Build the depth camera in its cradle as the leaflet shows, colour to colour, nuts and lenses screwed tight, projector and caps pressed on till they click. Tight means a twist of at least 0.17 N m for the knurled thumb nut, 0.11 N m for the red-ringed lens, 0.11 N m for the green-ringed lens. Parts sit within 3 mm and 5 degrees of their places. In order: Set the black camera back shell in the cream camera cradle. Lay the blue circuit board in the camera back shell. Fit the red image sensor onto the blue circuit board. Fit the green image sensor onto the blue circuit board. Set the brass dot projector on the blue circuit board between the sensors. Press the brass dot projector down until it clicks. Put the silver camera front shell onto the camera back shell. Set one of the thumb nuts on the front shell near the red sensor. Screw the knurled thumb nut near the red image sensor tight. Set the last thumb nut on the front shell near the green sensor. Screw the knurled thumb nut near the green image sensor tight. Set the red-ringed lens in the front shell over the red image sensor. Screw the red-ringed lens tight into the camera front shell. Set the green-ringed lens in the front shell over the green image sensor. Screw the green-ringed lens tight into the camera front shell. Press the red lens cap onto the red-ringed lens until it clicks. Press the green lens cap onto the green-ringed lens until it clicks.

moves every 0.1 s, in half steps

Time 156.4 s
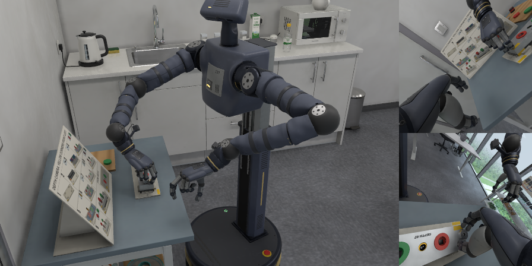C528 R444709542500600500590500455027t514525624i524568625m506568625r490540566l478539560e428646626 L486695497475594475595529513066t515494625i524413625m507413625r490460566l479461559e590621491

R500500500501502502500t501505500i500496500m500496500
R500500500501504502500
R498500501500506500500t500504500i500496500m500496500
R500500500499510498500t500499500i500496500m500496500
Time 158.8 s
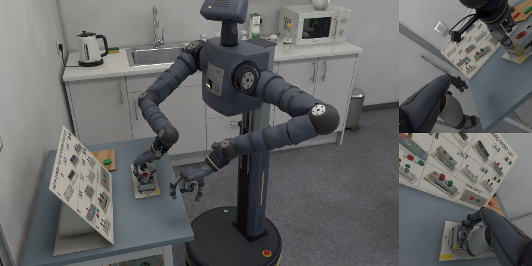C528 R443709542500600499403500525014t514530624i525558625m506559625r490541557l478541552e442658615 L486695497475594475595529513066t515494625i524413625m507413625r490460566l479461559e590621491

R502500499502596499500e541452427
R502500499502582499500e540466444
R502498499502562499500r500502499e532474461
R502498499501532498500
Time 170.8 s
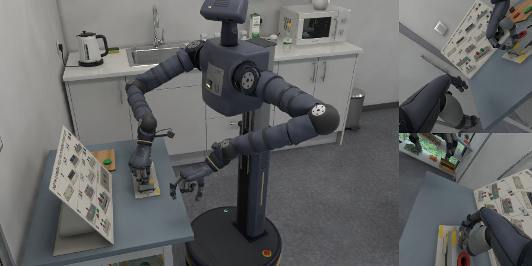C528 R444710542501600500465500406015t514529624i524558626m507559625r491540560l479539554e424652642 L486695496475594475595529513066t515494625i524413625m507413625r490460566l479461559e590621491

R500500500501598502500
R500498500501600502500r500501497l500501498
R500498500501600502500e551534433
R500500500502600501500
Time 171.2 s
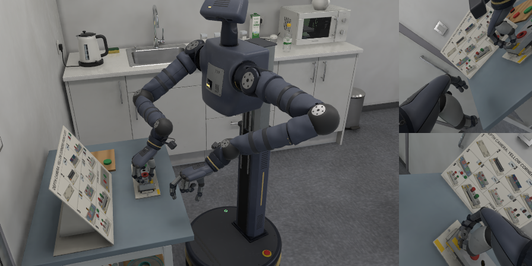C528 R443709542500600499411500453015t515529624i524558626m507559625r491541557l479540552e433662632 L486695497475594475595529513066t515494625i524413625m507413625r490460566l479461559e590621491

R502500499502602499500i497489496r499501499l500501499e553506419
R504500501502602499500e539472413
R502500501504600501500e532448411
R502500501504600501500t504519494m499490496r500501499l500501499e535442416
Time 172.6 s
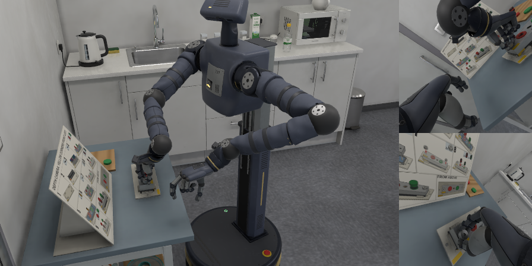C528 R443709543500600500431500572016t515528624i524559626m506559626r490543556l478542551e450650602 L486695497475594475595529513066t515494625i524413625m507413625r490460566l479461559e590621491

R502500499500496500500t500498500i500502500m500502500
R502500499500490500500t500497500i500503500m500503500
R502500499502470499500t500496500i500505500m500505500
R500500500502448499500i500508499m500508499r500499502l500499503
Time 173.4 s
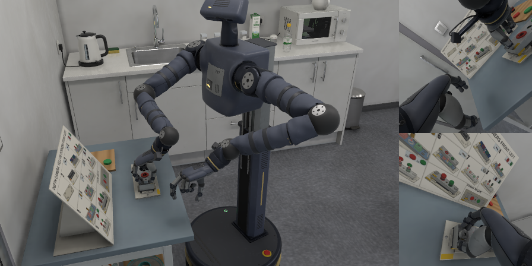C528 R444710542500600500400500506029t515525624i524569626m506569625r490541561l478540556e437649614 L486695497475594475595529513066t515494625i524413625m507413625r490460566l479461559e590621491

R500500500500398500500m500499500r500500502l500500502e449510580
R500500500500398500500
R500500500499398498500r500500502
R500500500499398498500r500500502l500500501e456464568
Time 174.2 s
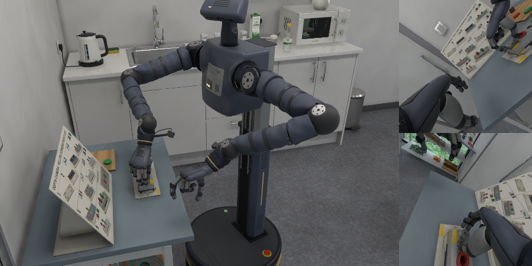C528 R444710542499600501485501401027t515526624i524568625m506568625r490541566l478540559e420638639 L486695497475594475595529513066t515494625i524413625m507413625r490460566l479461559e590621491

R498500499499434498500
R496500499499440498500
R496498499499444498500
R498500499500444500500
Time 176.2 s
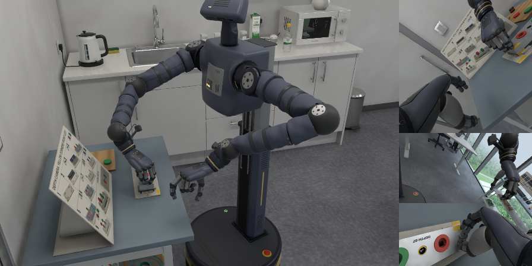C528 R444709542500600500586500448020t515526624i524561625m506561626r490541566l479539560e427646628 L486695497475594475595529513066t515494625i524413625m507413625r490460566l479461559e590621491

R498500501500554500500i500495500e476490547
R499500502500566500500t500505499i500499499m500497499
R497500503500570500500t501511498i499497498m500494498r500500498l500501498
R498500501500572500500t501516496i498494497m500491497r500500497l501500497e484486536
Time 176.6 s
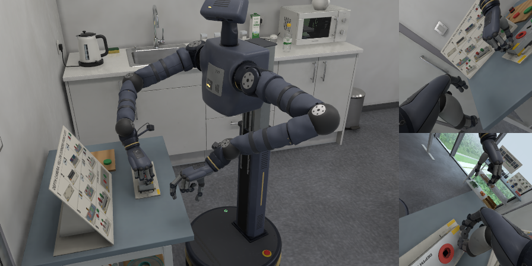C528 R444710542500600501555501416017t515528624i524560625m506561626r490541566l479539559e422643637 L486695497475594475595529513066t515494625i524413625m507413625r490460566l479461559e590621491

R500500500500570500500t502518495i498491497m499489496e495514533
R500500500500570500500m499489495r500500497l501500497e504538528
R498500501500574500500i498491497r500500497
R498500501500582500500l500500498
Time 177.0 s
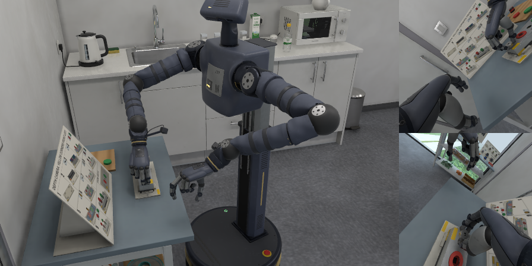C528 R444710542500600501505501400015t515530624i524559625m506560625r491540562l480539556e422648642 L486695497475594475595529513066t515494625i524413625m507413625r490460566l479461559e590621491

R498500501500588500500r499500497l500500498
R499500498501594502500
R500500500501598502500r500500497l500501498
R500500500501600502500
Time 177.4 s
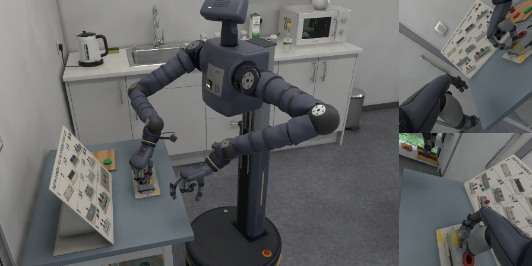C528 R444710542501600500441500419015t515530624i523559625m506560625r490540559l479540553e428658638 L486695497475594475595529513066t515494625i524413625m507413625r490460566l479461559e590621491

R500500500501600502500
R500500500501602502500t501518494m500491496r500501498l500501499e557526426
R500500500502602499500e551502420
R502500501502600499500e539472415
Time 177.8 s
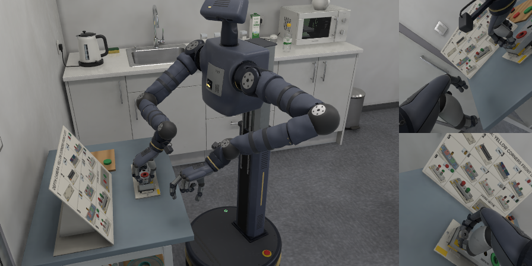C528 R444710542501600499402500480015t514530624i523559625m506560625r490541557l479541552e439663624 L486695497475594475595529513066t515494625i524413625m507413625r490460566l479461559e590621491

R502500501502600501500r499501499l500501499e532450413
R502500501504600501500e535442416
R502500501504596499500e541452427
R502500501502582499500i499492497r500502500e540468444
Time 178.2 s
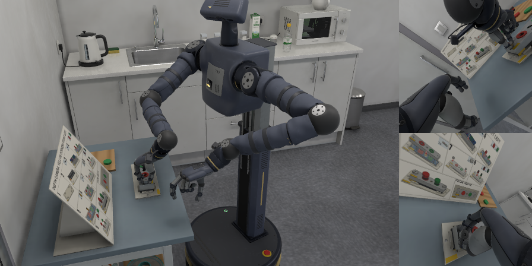C528 R444710542500600500413500550015t514530624i523559625m506560625r490542556l478542551e447653607 L486695497475594475595529513066t515494625i524413625m507413625r490460566l479461559e590621491

R502500501500560500500e530476460
R502498501500532500500t502514496i499493498m500491496
R500498500t502512497i498495498m500492497
Rt501511497
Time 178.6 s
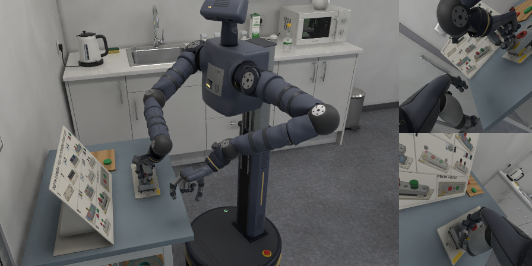C528 R444710542499600500431500572015t515530624i524559625m506560625r490543556l478542551e451650602 L486695496475594475595529513066t515494625i524413625m507413625r490460566l479461559e590621491

hold
Rt501508498i499496499m500495498
R500500500t500502500i500499500m500498500
R500500500499498498500t500499500i500501500m500501500
R500500500499496498500t500498500i500502500m500502500
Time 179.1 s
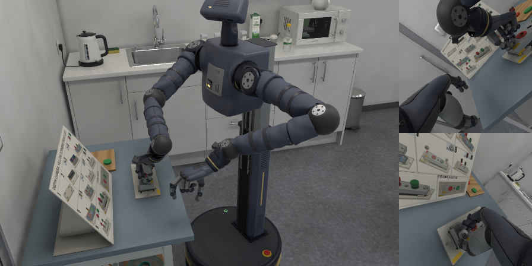C528 R444709542500600500430500571018t515528624i524561625m506561626r490543556l478542551e450650602 L486695497475594475595529513066t515494625i524413625m507413625r490460566l479461559e590621491

R500500500500490500500t500497500i500503500m500504500
R500500500501472502500t500496500i500504500m500504500
R500500500500450500500t500498500m500504500
R500500500500424500500
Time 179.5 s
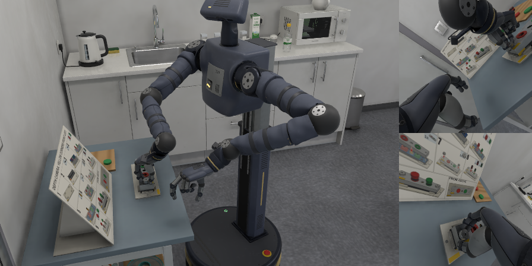C528 R444710542500600500413500550026t515525624i524565625m506566625r490543556l478542551e447650605 L486695496475594475595529513066t515494625i524413625m507413625r490460566l479461559e590621491

R499500502500406500500m500501500
R499502502500400500500e443506567
R500500500500398500500i500502500m500502500r500498502l500499502e450520576
R500500500500398500500r500498504l501498502e451512580
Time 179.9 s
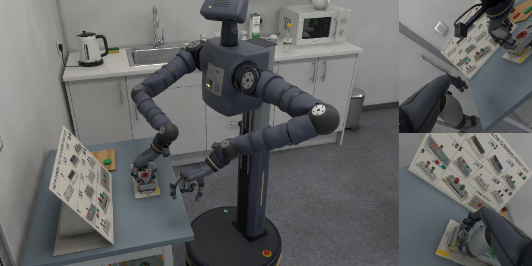C528 R444709542500600500403500477027t515525624i524566625m506567625r490542557l478541552e435650618 L486695497475594475595529513066t515494625i524413625m507413625r490460566l479461559e590621491

R500500500500398500500l501498502
R500500500499398498500r500499504l501498503
R500500500499398498500r500500502l500500502e455464566
R500500500499398498500t500501500r500500502l500500502
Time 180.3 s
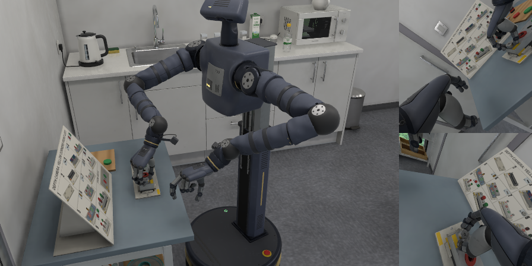C528 R444710542499600501445500416028t515525624i524567625m506568625r490541562l479539555e425646633 L486695497475594475595529513066t515494625i524413625m507413625r490460566l479461559e590621491

R500500500499402498500r500500502l500500502e468448541
R498500501499416498500
R498500499499428498500
R498500499499434498500l500500501
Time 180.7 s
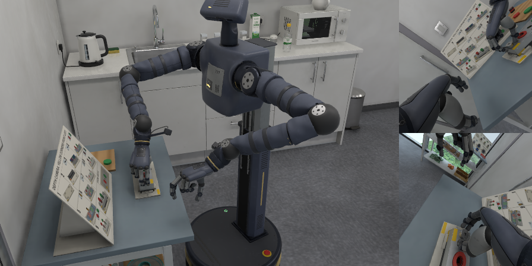C528 R444710542499600501504501400027t515526624i524567625m506568625r490541563l478539557e420635638 L486695497475594475595529513066t515494625i524413625m507413625r490460566l479461559e590621491

R496500499499440498500t500499500
R495500497499444498500r500500501
R497500497499444498500l501500501
R499500498498438499500e515562493
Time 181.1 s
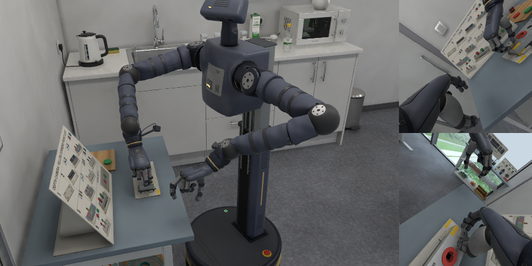C528 R444710542500600501545501411027t515525624i524567625m506568625r490541564l479539558e420634637 L486695497475594475595529513066t515494625i524413625m507413625r490460566l479461559e590621491

R502500499498428501500r500499501l500500501e525576486
R501500502500422500500i500501500l500500501
R500500500500428500500
R502500499500440500500r500500501
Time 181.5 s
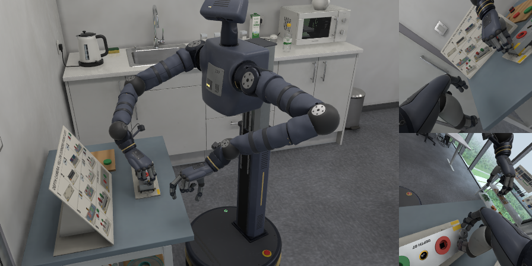C528 R444710542500600500584500446028t515525624i524568625m506568625r490540565l479539559e426645630 L486695497475594475595529513066t515494625i524413625m507413625r490460566l479461559e590621491

R502500499500462500500l500500501
hold
hold
hold
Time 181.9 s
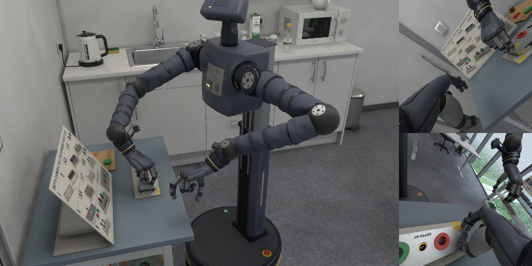C528 R444710542500600500590500456028t515525624i524568625m506568625r490540566l478539560e428646626 L486695497475594475595529513066t515494625i524413625m507413625r490460566l479461559e590621491

R498500501t500503500i500497500m500497500
R498500499500502500500t500504500i500495500m500495500
R500500500500504500500i500495500m500495500
R500500500500506500500t499504500i500495500m501495500
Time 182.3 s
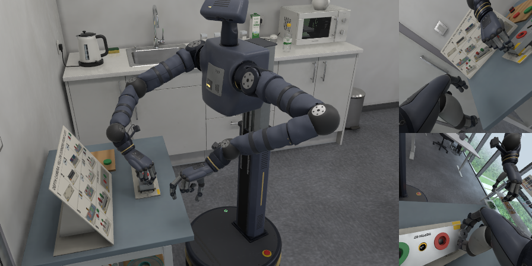C528 R444710542500600500589500454020t515528624i524563625m506563625r490540566l478539560e428646626 L486695497475594475595529513066t515494625i524413625m507413625r490460566l479461559e590621491

R500500500500508500500t499499500i500495500m501495500
R500500500500516500500i500495500m500495500
R500500500500536500500t500505499i499498499m500498499
R498500501500556500500t502516496i499496498m499496497r500500498l501501498e476490545
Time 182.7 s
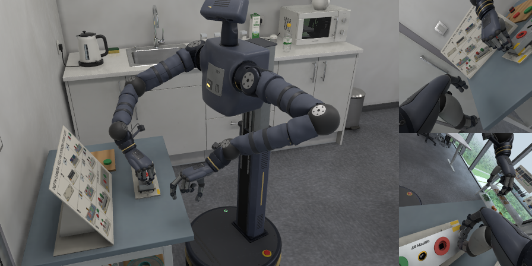C528 R444710542500600501578500437018t514527624i524560625m506560626r490540566l478539560e426646630 L486695496475594475595529513066t515494625i524413625m507413625r490460566l479461559e590621491

R499500502500566500500t503524493i499494497m499493496r500500497
R501500502498568501500i499492497m499492496l501501497
R502500499500570500500i498489496m500490496r500500497
R502500499500568500500r500500497l500500498e489488524
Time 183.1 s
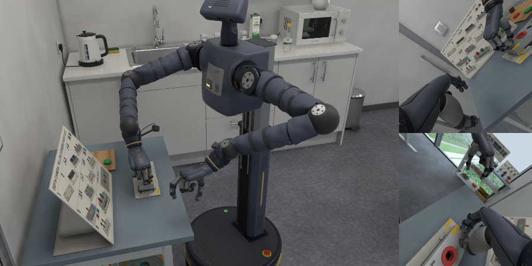C528 R444710542499600501538501407014t513531624i524561625m506560625r490540562l479540556e421641638 L486695497475594475595529513066t515494625i524413625m507413625r490460566l479461559e590621491

R502500499500568500500t505520493r500500497l500500498e501526525
R502500499499568498500r500500497l500500498e511554524
R500500500500576500500
R500500500500586500500r500501497l500501498
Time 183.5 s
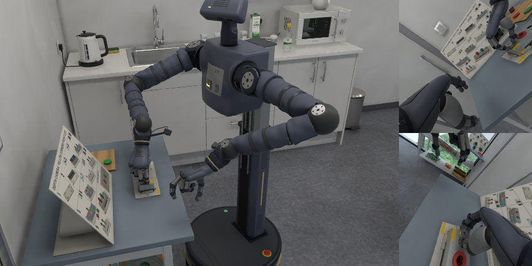C528 R444710542500600500486500401014t514531624i524561625m506560625r490540559l479540554e423649643 L485695497475594475595529513066t515494625i524413625m507413625r490460566l479461559e590621491

R499500498500594500500
R499500498500602500500
R499500498501608502500r499501499l500501498
R499500498501610502500e555538425
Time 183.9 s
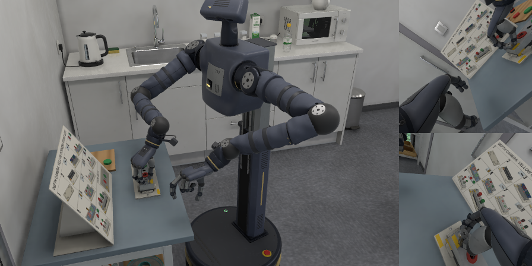C528 R444710542501600499422500437014t514531624i524560625m506560625r490541557l478542552e430660635 L486694497475594475595529513066t515494625i524413625m507413625r490460566l479461559e590621491

R499500498502610501500
R499502498502610499500t506521493r500501499e557504412
R502502499502606499500e542470410
R500502500502596501500e532452417
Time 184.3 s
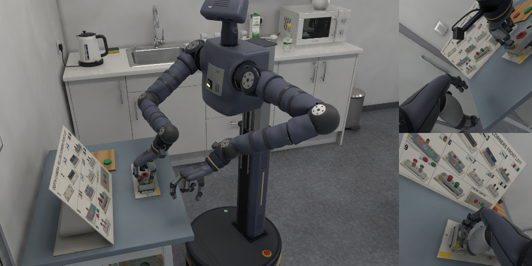C528 R444710542500600499400500510014t513531624i524560625m506560625r490542556l478542551e441660618 L486694497475593475595529513066t515494625i524413625m507413625r490460566l479461559e590621491

R500502500504584501500e531452428
R500500500504572499500e531462443
R500500500502562499500e531478457
R500500500502552499500t508521493e527482465
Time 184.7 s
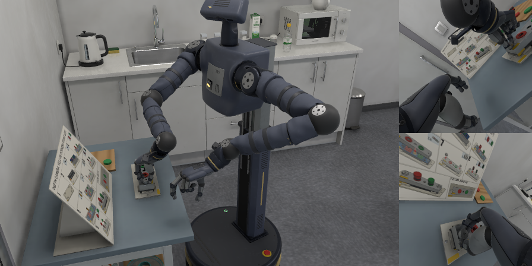C528 R444710542499600499417500556014t513531624i524560625m506560625r490542556l478542551e447653606 L486695497475594475595529513066t515494625i524413625m507413625r490460566l479461559e590621491

R500500500502540499500
R500500500502522499500
hold
hold
Rt505513496i498494498m500494497
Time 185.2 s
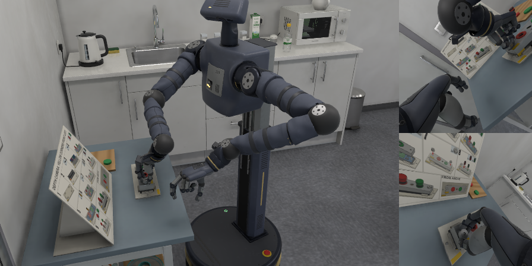C528 R444710542499600500426499567014t513531624i524560625m506560625r490542556l478542551e450651603 L486695497475593475595529513066t515494625i524413625m507413625r490460566l479461559e591621491

R500500500501498498500t501502500i500499500m500499500
Rt500499500i500501500m500501500
R500500500501494498500t500498500i500502500m500502500
R500500500502474499500t501497500i500504500m500504500
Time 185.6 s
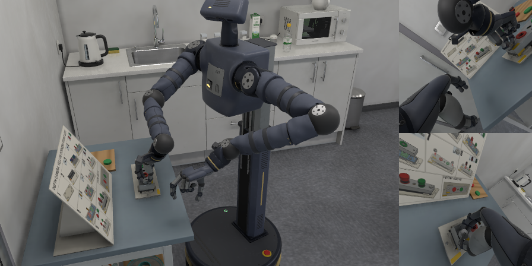C528 R444710542500600500422500563019t513528624i524562625m506562625r490542556l478542551e449651603 L486695497475594475595529513066t515494625i524413625m507413625r490460566l479461559e590621491

R500500500502452499500t501496500i500505500m500506500r500499501l500499501e468490524
R501500502499432498500t501497500i500505500m500506500r500497503l500500503
R501502502501420498500t501499500r500498506l501498505
R501502502502414499500t501500500l500499503e452504556
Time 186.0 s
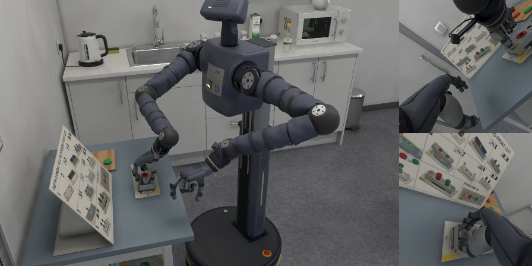C528 R444710542500600500401500516028t514526624i524568625m506568625r490540561l478540555e440649610 L486695497475594475595529513066t515494625i524413625m507413625r490460566l479461559e590621491

R501500502500414500500r500500503l501498505e457516565
R501500502500414500500m500499500r500500502
R498502501500414500500m500499500r500500502l501499503
R498502501500414500500r500500502l500500502
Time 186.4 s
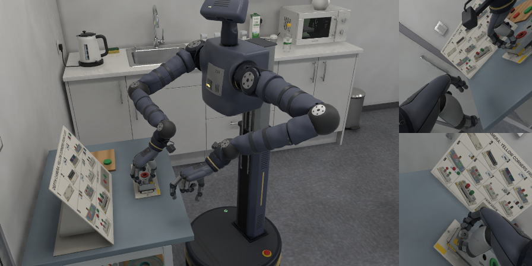C528 R444710542500600500408500460027t515526624i524568625m506568625r490540563l479539558e431649624 L486695497475594475595529513066t515494625i524413625m507413625r490460566l479461559e590621491

R501500502499416498500r500500502e457470559
R501500502499426498500r500500502
R498500501500442500500
R498500499498466501500
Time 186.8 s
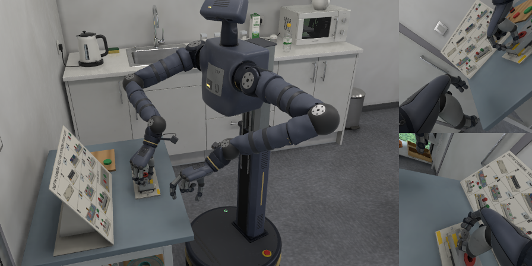C528 R444710542499600500445500417027t515526624i524568625m506568625r490540566l478539560e424644634 L486695497475594475595529513066t515494625i524413625m507413625r490460566l479461559e590621491

hold
R500500500
hold
Rt500504500i499497500m500496500
Ri499496500m500495500
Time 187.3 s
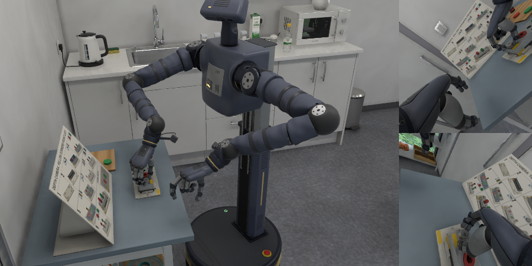C528 R444710542499600500447499415026t515526624i524567625m506567625r490540566l478539560e423643635 L486695497475594475595529513066t515494625i524413625m507413625r490460566l479461559e590621491

R500502500502502499500t500504500i500496500m500495500
R500502500502504499500t500499500i500496500m500495500
R500500500500506500500t500499500i500496500m500495500
R500500500500510500500i500496500m500501500e501498496
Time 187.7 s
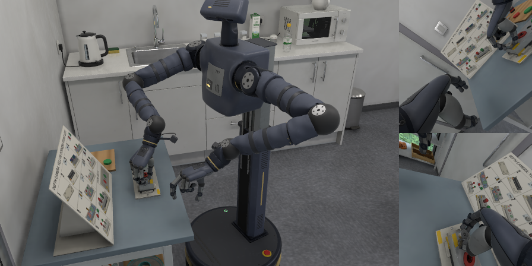C528 R444710542500600500444500417020t515527624i524562625m506562626r490540566l478539560e423643634 L486695497475594475595529513066t515494625i524413625m507413625r490460566l479461559e590621491

R500502500500516500500i500496500e503500491
R501502502500534500500i500495500
R501502502500554500500t501507499i499498499m500495499
R500502500500560500500t502517495i498494497m500490496r500501498l501500498
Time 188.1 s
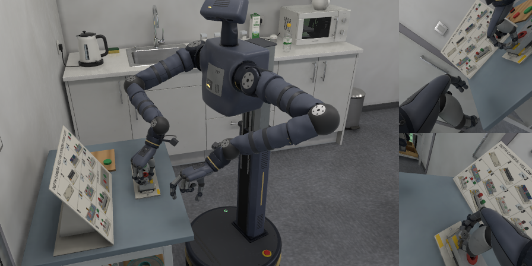C528 R444710542500600500426500433018t514528624i524559626m506563625r490540566l478539560e426646630 L486695497475594475595529513066t515494625i524413625m507413625r490460566l479461559e590621491

R500502500500556500500t503526491i498489495m499487494r500500497e526518463
R498500501500552500500t505526490i498488495m499487494l501500497
R498500501501546502500t507525491r500500497
R499500502501528502500m500486494r500500497l501500497
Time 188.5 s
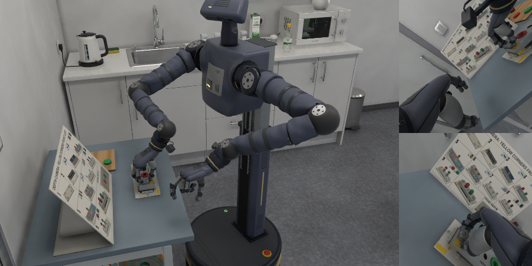C528 R444710542500600500406500465014t511531623i524558624m506561625r490540563l479539557e432650623 L486695496475594475595529513066t515494625i524413625m507413625r490460566l479461559e590621491

Rr500500497
Rr500500497l500500498
Rt508525491r500501497l500500498
hold
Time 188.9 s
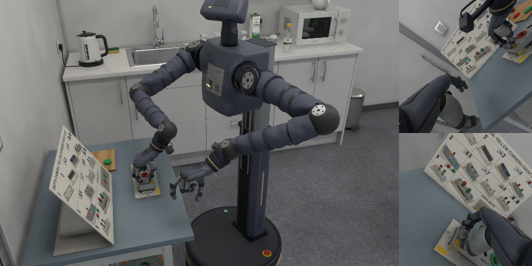C528 R444710542500600500405500469014t512530624i524559625m507561625r490540559l479539554e432650622 L486695497475594475595529513066t515494625i524413625m507413625r490460566l479461559e590621491

R500500500500506500500t508525491r500501498l500501498
R500500500500514500500
R499500502500532500500
R499500502500544500500t509525491r499501499l500501499e524508470
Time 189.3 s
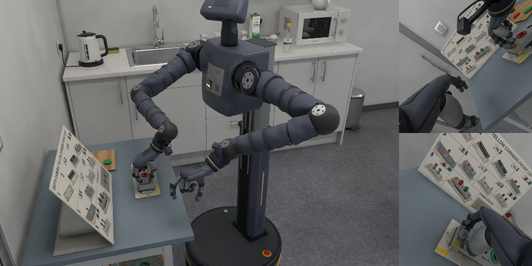C528 R444710542500600500402500481015t512530624i524559625m507561625r490541557l479540552e434652620 L486695497475594475595529513066t515494625i524413625m507413625r490460566l479461559e590621491

R501500502500532500500
R501500502500514500500
R499500504i498491497m498485493r500502499l500501499
hold
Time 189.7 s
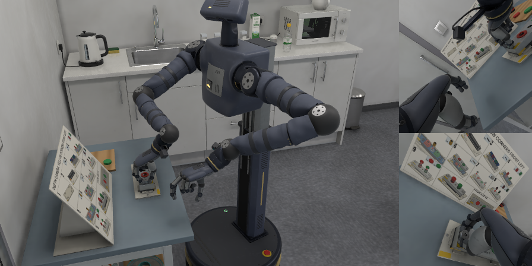C528 R444710542500600500400500495013t515531624i524557624m507561625r490542556l478541551e437652617 L486695496475594475595529513066t515494625i524413625m507413625r490460566l479461559e590621491

hold
R499500504502506499500
R499500504502514499500
R499500504500532500500
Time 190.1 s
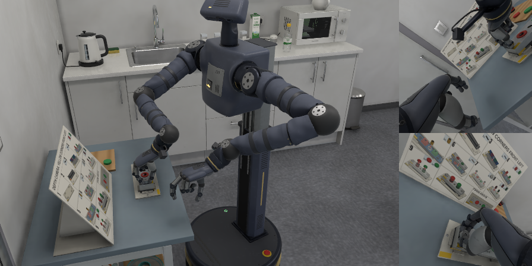C528 R444710542500600500400500500013t515531624i524557624m505561625r490543556l478542551e438652616 L486695496475594475595529513066t515494625i524413625m507413625r490460566l479461559e590621491

R500500506500544500500
R502500506500532500500
R501500504500514500500
hold
